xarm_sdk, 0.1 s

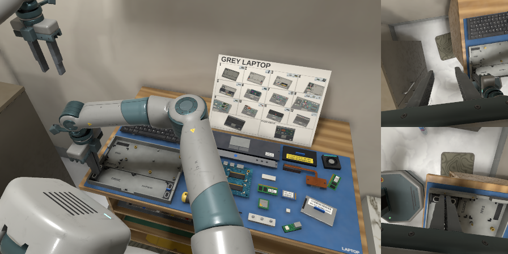R 513 206 866, 0 0 -100, 98 -19 0, 3. L 698 340 1154, 0 -1 -100, -19 -98 1, 52. Base. Camera -56 -180 1696, 69 6 -72, 8 -100 0
right.set_servo_cartesian([513.4, 206.1, 865.7, -179.8, -0.1, 79.1])
right.set_gripper_position(18)
left.set_servo_cartesian([698.5, 340.0, 1153.7, 179.6, 0.1, -10.8])
left.set_gripper_position(342)
base.move(0.0, 0.0, 0.0)

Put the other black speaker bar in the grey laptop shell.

right.set_servo_cartesian([513.9, 206.3, 852.6, -180.3, 0.1, 79.2])
right.set_gripper_position(0)
left.set_servo_cartesian([698.3, 340.1, 1153.8, 179.7, 0.1, -10.8])
base.move(0.0, 0.1, 0.0)
